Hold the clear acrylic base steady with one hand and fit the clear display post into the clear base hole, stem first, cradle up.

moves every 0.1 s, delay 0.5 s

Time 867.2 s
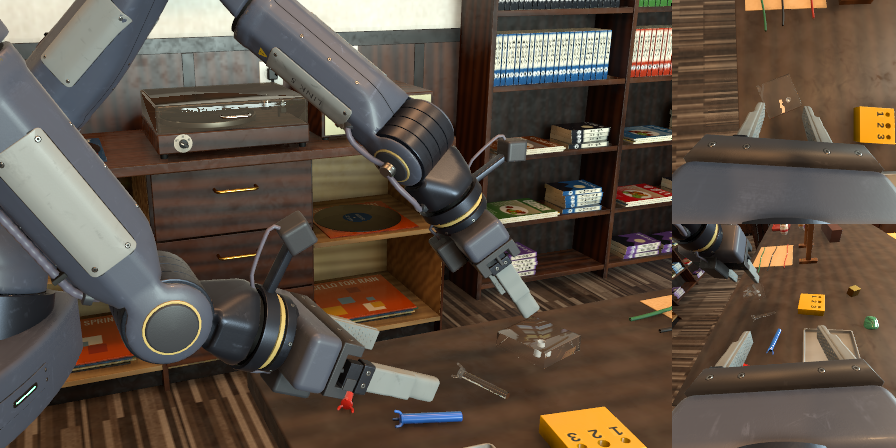C519 R514583402581543541545500411094e430491358 L549588447556582511517502401053e458492456

L486503490497526496500
L489503492497525495500
L492504493496523495500
L495505493497519495500
L498506494497514495500
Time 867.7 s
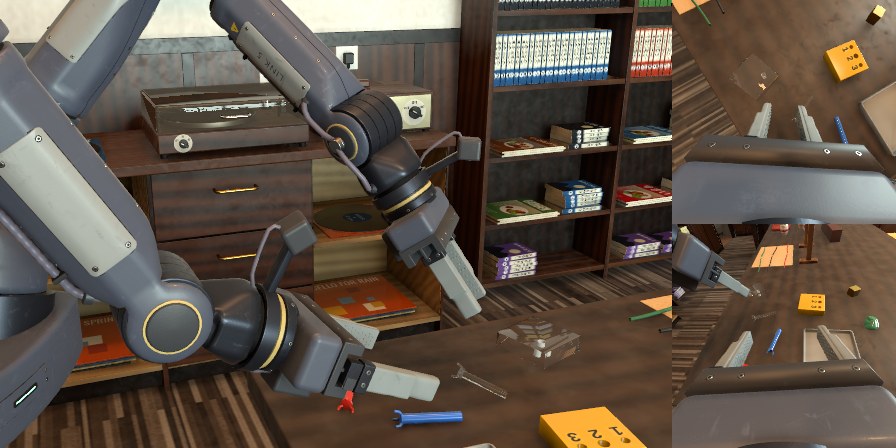C519 R514582402581543541545500411094e430491358 L537588442554582480467499406036e452488478

L500506495498508497500
L500504497499503499500
hold
hold
hold
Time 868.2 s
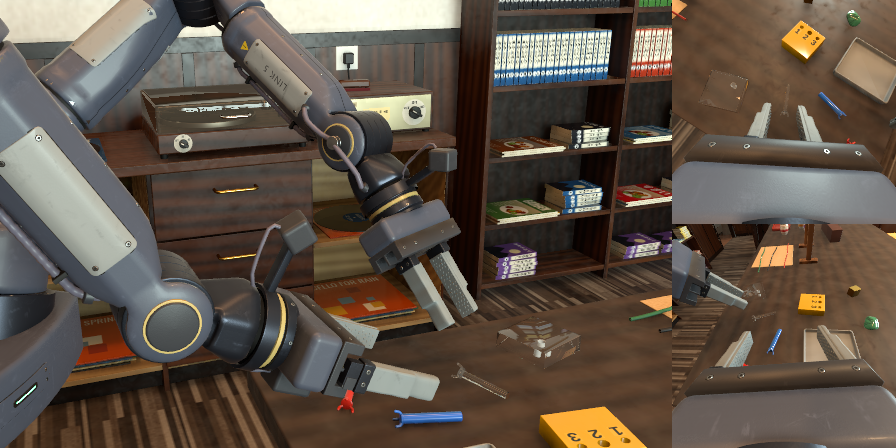C519 R514582402581543541545500411094e430491358 L532590437547576455431500427036e453501503

L505505494
L510511488
L511517485
L511520486
L508519489
L504515494
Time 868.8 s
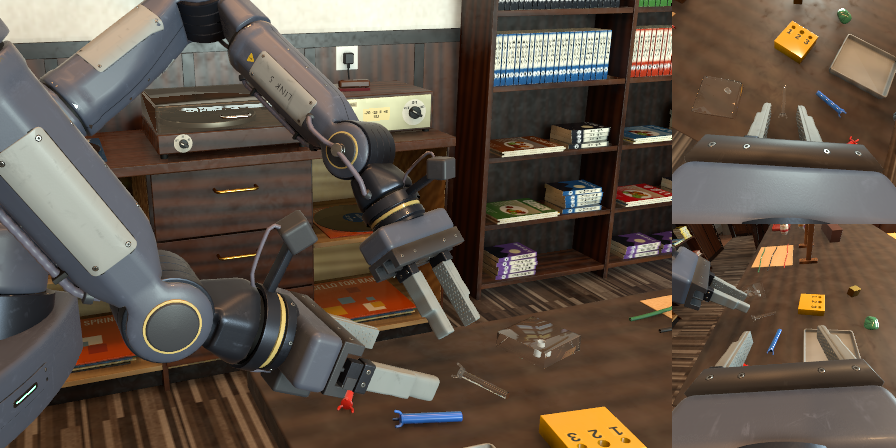C519 R514582402581543541545500411094e430491358 L533592436546574452428500431036e454506508

L500507498
L499502499
hold
hold
hold
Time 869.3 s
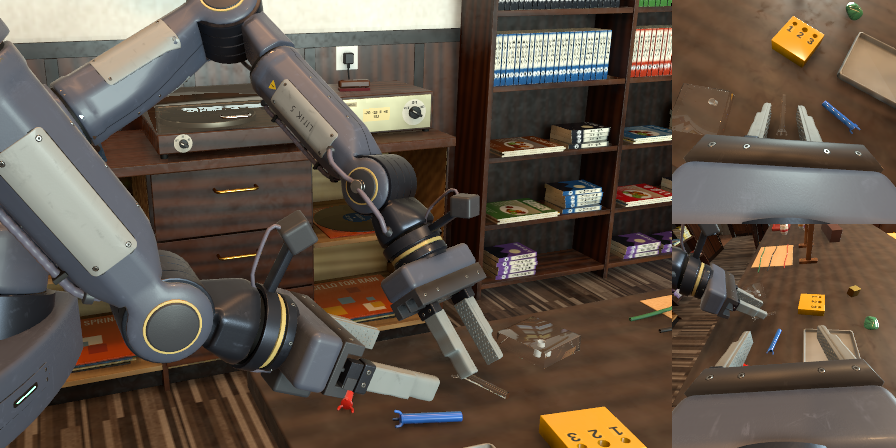C519 R514583402581543541545500411094e430491358 L539601430546574451428499431036e463513501

L499500500
L499502500
L499503500
L499503499
L499503499
L499499499
hold
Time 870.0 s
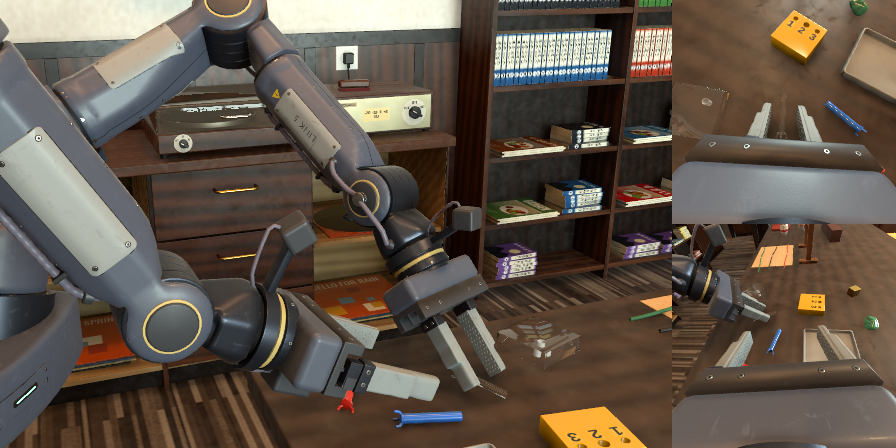C519 R514582402581543541545500411094e430491358 L539603429546574451428500431036e464514501

hold
hold
hold
hold
L499499499500500500464
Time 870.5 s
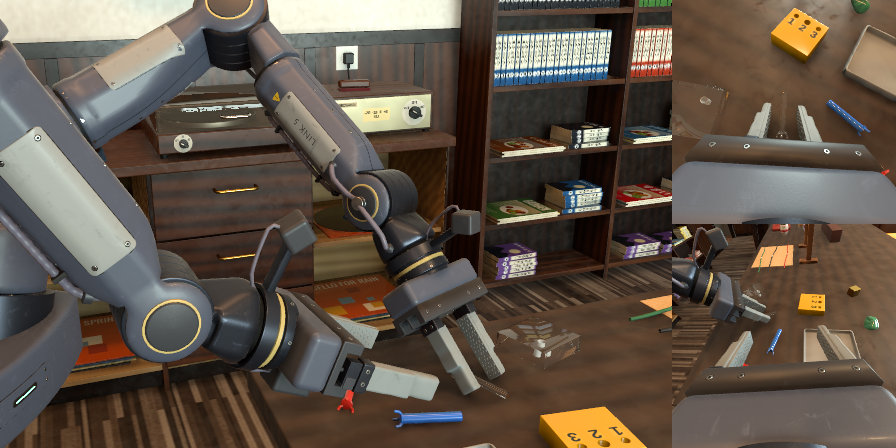C519 R514582402581543541545500411094e430491358 L539604429547574452428500430036e465514500

hold
hold
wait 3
L499499500
hold
hold
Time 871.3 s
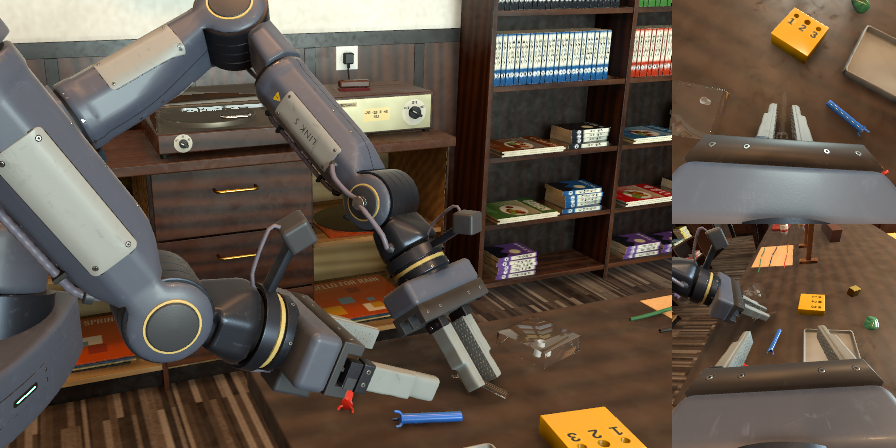C519 R514582402581543541545500411094e430491358 L539604429547574452428500430012e465514500

R502500504499499501500 L499492500498496503500
R505501508498497503500 L500484501494490507500
R508501513498497503500e504503507 L502481502488483512500
R511501515498497503500e506504514 L503481504483478517500e495501509
R513502518498497502500e507506514 L504482506482475519500e495505513
R514502518499498502500e508508514 L505482507482475519500e496508514
R513502517499498502500e507508515 L506484508482475519500e497509513
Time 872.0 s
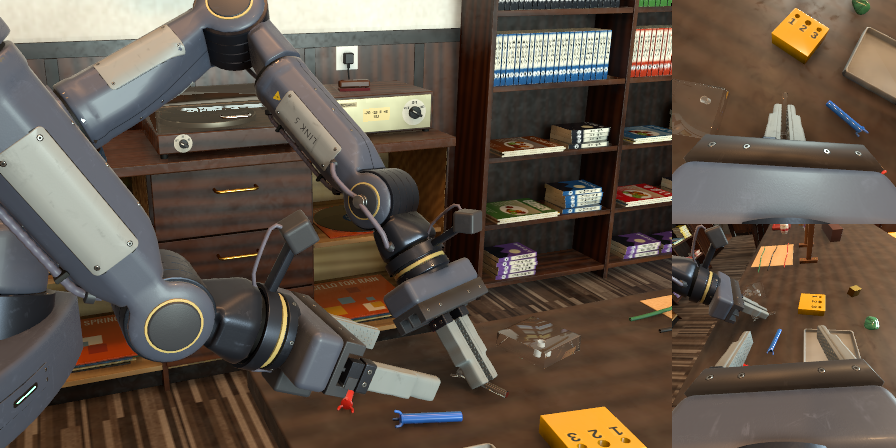C519 R514583403580544541545500411094e430491359 L539603429546574452430497429007e464514500

R513501517499498502500 L506485509483475520500e498510511
R513502517 L508485510483474521500e499512511
R513502517499499501500 L509487510483475520500e500513510
R513502518499498501500 L509489511483475520500e500514509
R513502517499498502500e509513506 L508490512483475521500e501516508
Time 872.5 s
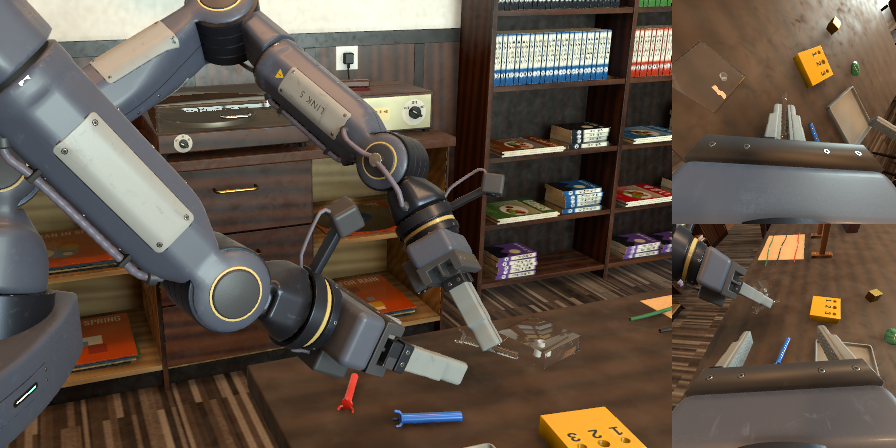C519 R521584412575549544550499414094e433493365 L541594432544574448470458414007e461514506

R513502516499498502500e510513505 L508491511484475522500e502514506
R513502518499498501500e512516502 L509492512484475522500e503514504
R513504516499499501500 L509494511484476521500e504516504
R513503517499498501500 L508496511484476522500e504516503
R513502517499498502500 L508497510485475523500e504514501
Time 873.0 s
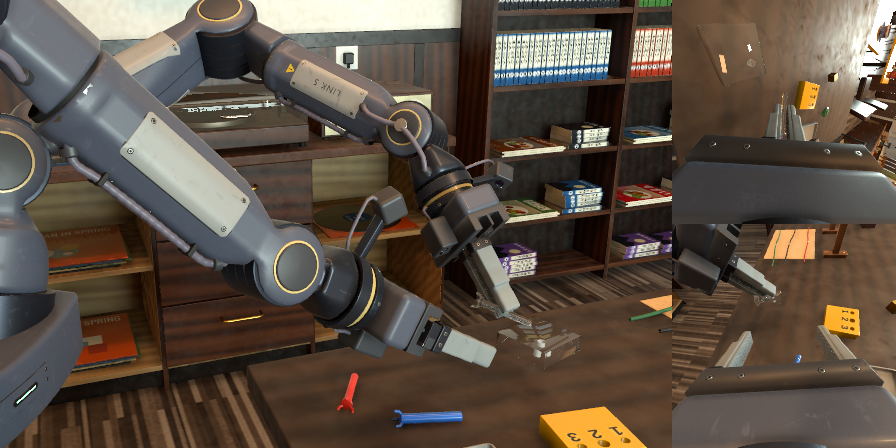C519 R529586422572552545553499415094e438499369 L546587438541573445532432434007e460519512

R513504516499498502500 L507499508485475523500e504515501
R513504516499498501500 L506500508485476522500e504512500
R512505516499498502500 L505502508485476523500e505513499
R511505514499498502500 L504503505487478521500e505514499
R510506512499497502500 L503505504489481518500
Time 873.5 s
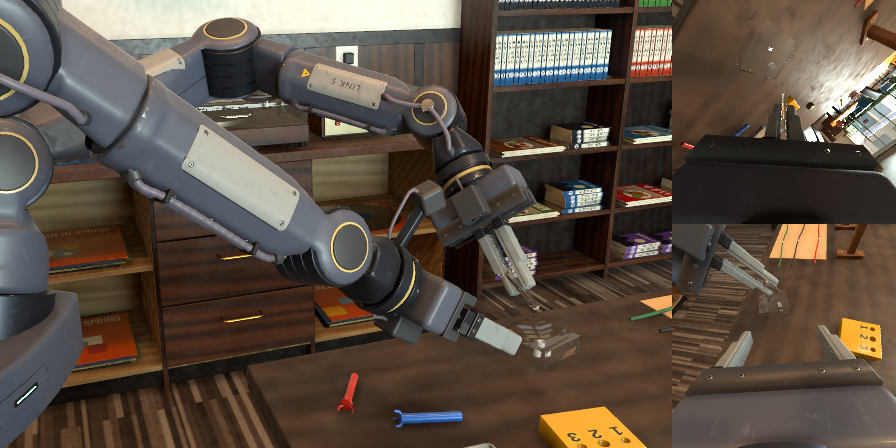C519 R537588431569556546556499417094e444507371 L552583445537572441580443481007e461527515

R507505509 L501507503492486513500
R503504505500499501500 L500508501496493507500e503509499
R501501503500499501500 L499505500499497503500e503508499
R500500499 L499501500500499501500
hold
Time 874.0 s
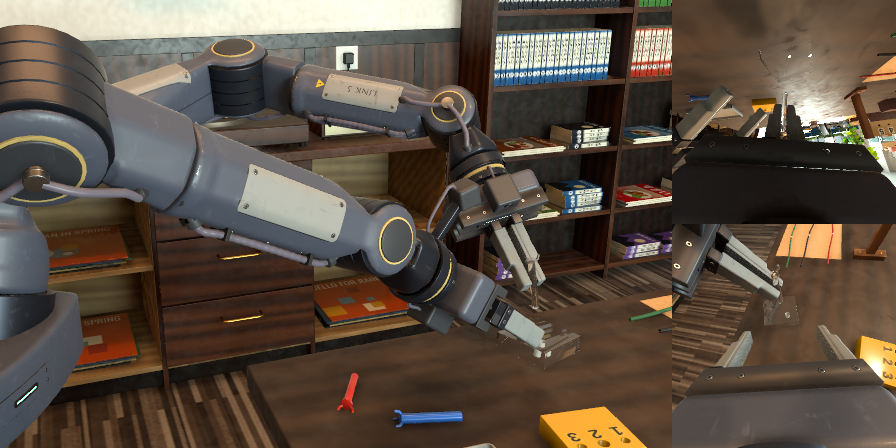C519 R545591440565560547559500419094e451522369 L555584449534570437593484533007e463534515

hold
hold
hold
R498498500
R497498500
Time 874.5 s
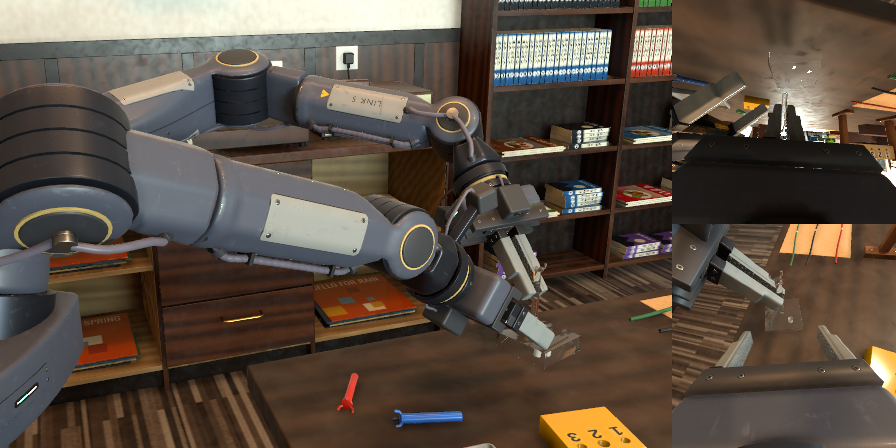C519 R548593443562562548561500421094e453529369 L556588450533570437589500546007e464537515

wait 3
R505502504 L501500497
R511506510500499499500 L502502495500499500500
R513513513 L503505494
R512516511500499500500 L502506495500499500500
R508516507 L501506497
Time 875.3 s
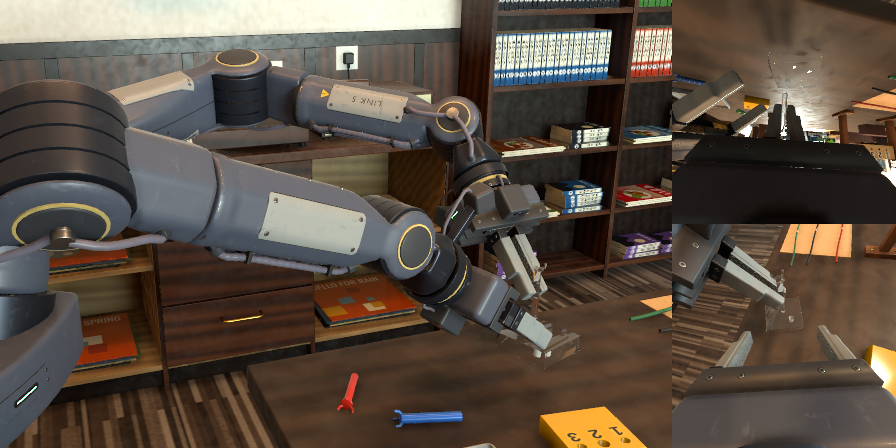C519 R547593443562562548561500421094e453528369 L556588450533570437589500546007e464537515

R504513503 L500504498501499500500
R501506501 L499502499
hold
hold
hold
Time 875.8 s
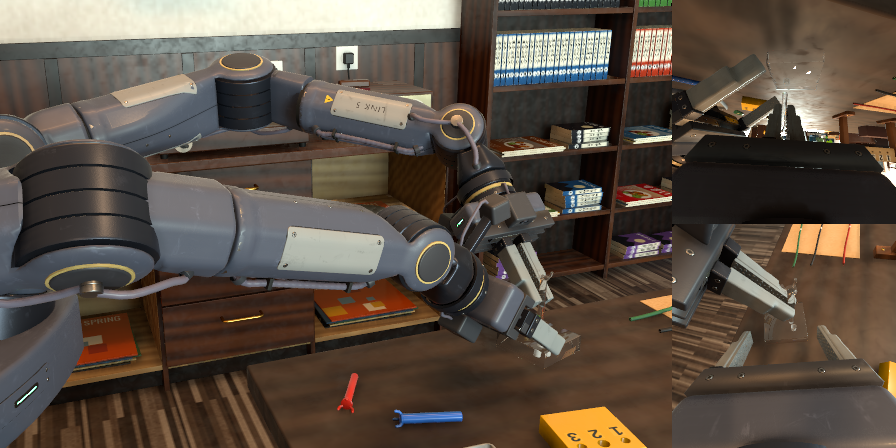C519 R553598448561562549563500422094e455541376 L558590448534570437588500547007e465538513

R498499500500500500460
R498499500500500500460
R498499499500500500460
R499499499500500499460
R499499499500500499460
R498499500500500500490
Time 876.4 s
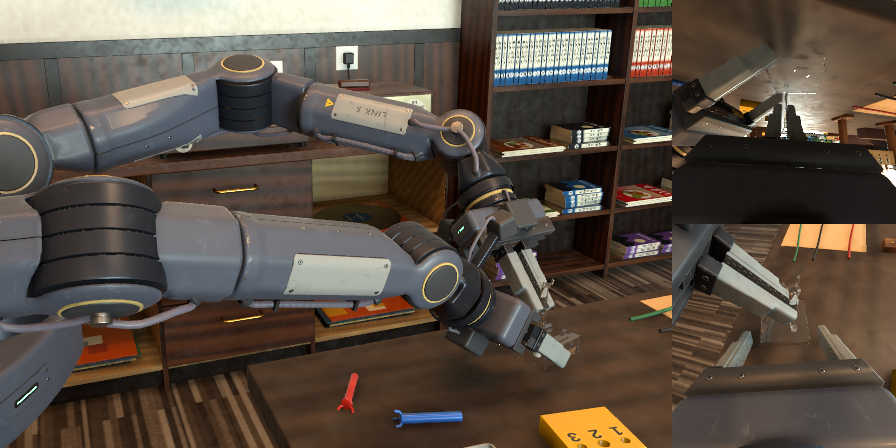C519 R555602449561562549563500422094e455546378 L558592448534570438588500548007e465538513

R498499499500500500490
R498499499500500500490
hold
hold
hold
hold
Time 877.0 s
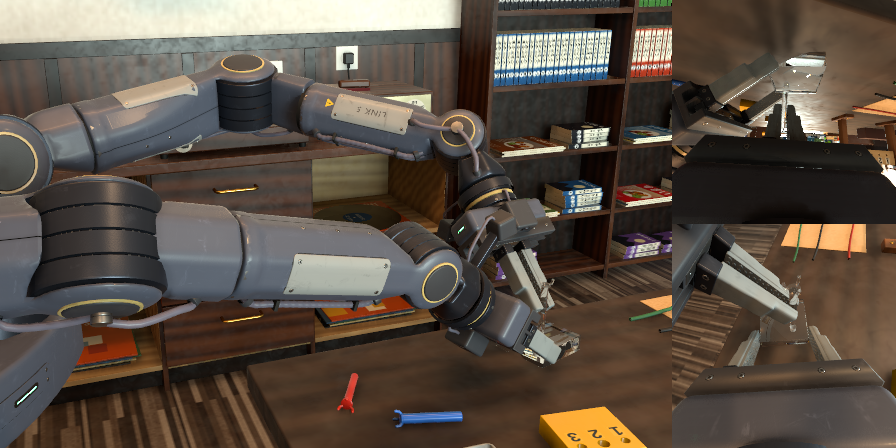C519 R555602449562562549563500422070e455546378 L558592448534570438588500548007e465538513

hold
L499499499
L499501499
L500503499
L500503500
L499502500
L498502499
L498502499
L499502500
L499503500
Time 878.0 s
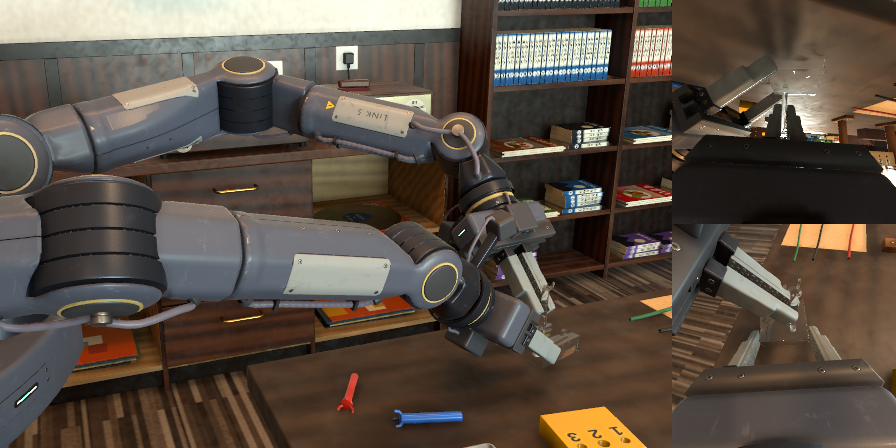C519 R554602449561562549563500422070e455546378 L558593448534570438588500548007e466539513

L499504499
R499499500 L499505499
L499504499
L499504499
L498504499
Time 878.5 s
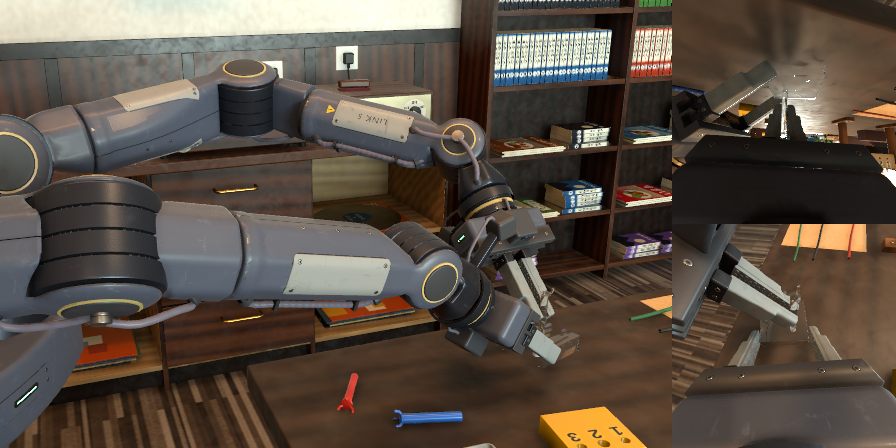C519 R554602449561562549563500422070e455546378 L558594448534570438588500548007e466540513

L498503499
L498503499
L498505499
L499506499
R499499499 L499499499500500500500
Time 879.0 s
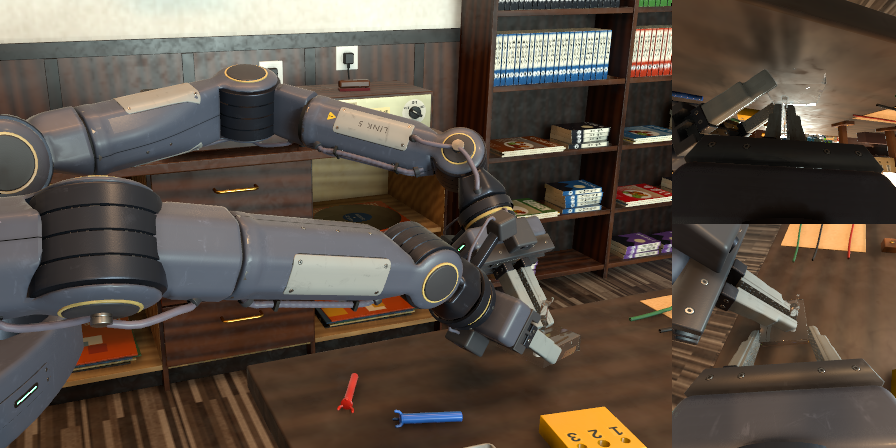C519 R555602449562562549562500422070e455546378 L558598448534570438588500548007e466542513

hold
hold
hold
hold
hold
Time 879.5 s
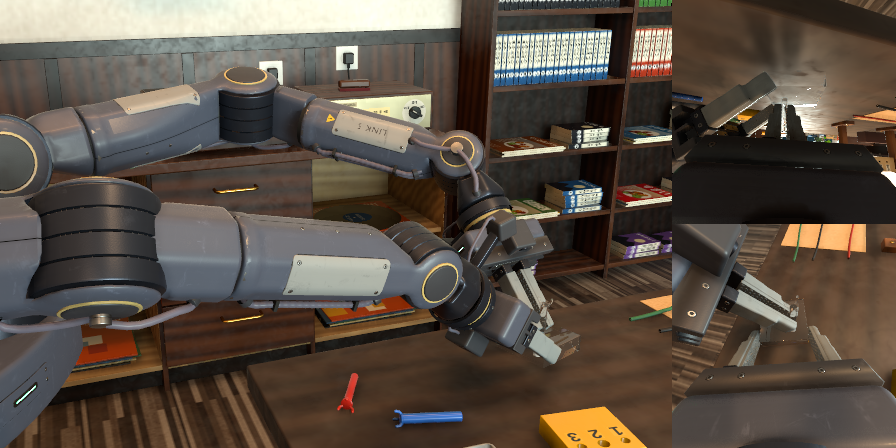C519 R555602449562562549562500422070e455546378 L558598448535569437588500548007e466543513

R499499499500500500518 L498499499501500500527
hold
hold
R498499500
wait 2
R497497498 L498497501
R492491494 L495492506
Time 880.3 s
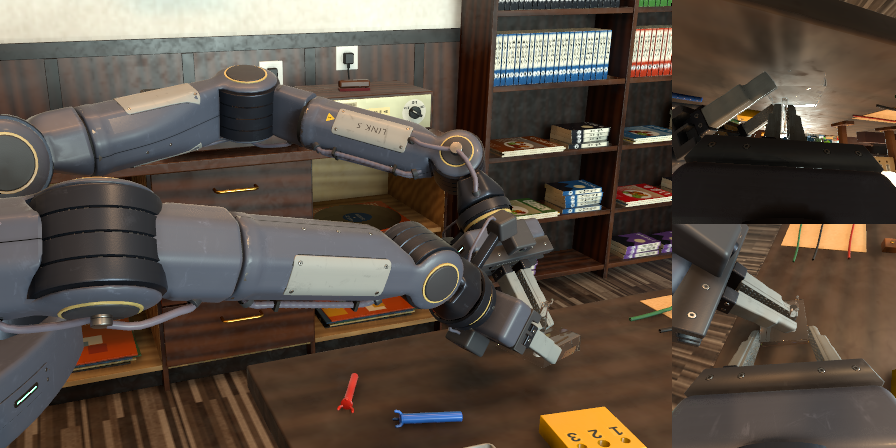C519 R555602449561562549563500422070e455546378 L558598448535570438587499548015e466542513

R485483489 L490484512
R478475484 L483476516
R474473482 L478472518
R474474483 L478473516
R476477486 L480476512
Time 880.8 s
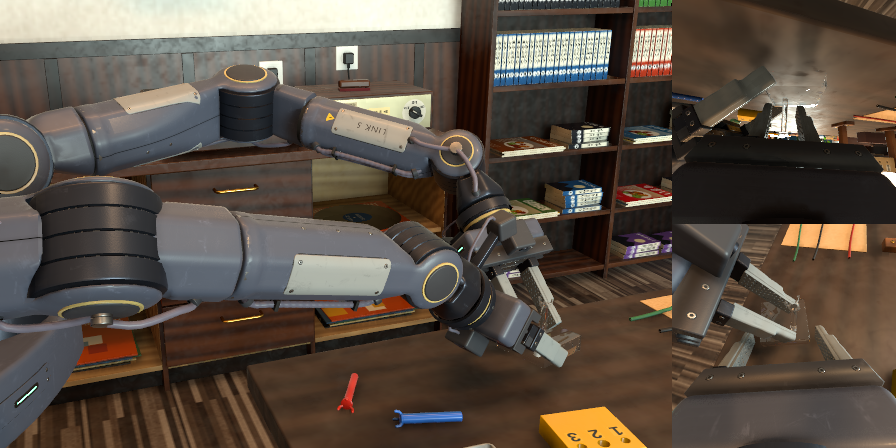C519 R554602449561562549563500422088e455546378 L558598448535570438587500548034e466542514

R482482489 L484482507e487496511
R487487493 L488487505e492504509
R493494496 L494494502e497503504
Le501501500
hold
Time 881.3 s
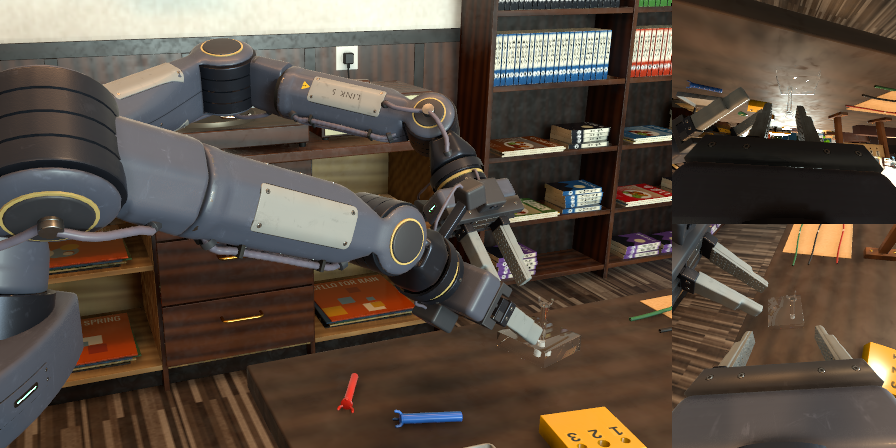C519 R543590441562561549563500422088e451524366 L549586457535570438587499549034e456532522

hold
hold
hold
hold
hold
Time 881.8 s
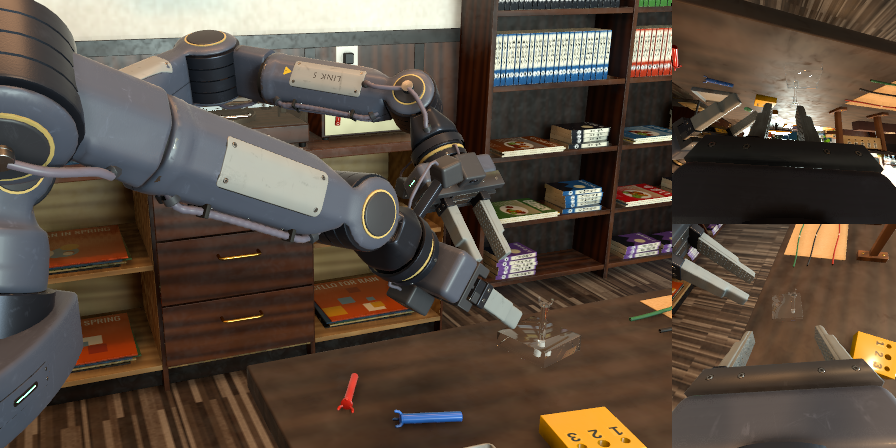C519 R538585438561562549563500422088e448515363 L545580459535570438587499549034e452531526

hold
hold
hold
hold
hold
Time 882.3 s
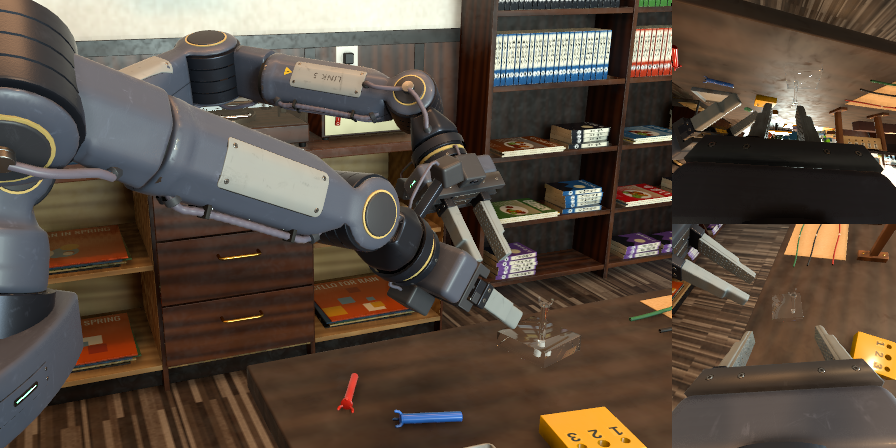C519 R538585438561562549563500422088e448515363 L545581459535570438587500548034e452531526

hold
hold
hold
hold
hold
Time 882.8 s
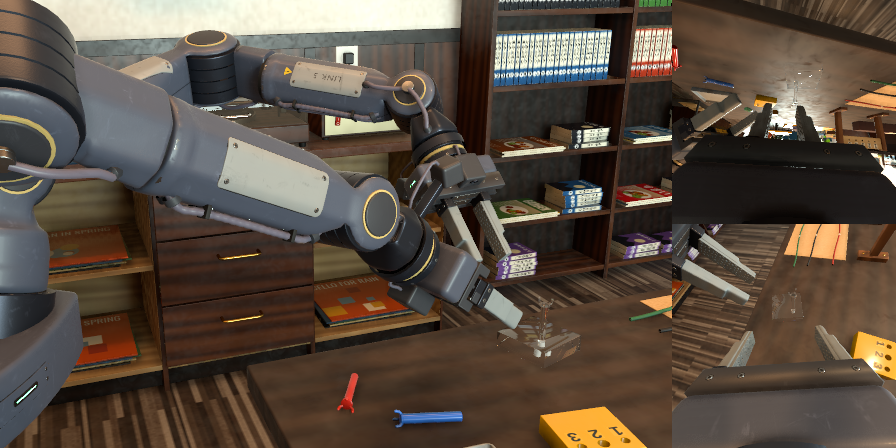C519 R538585438561562549563500422088e448515363 L545581459535570438587500548034e452531526

done
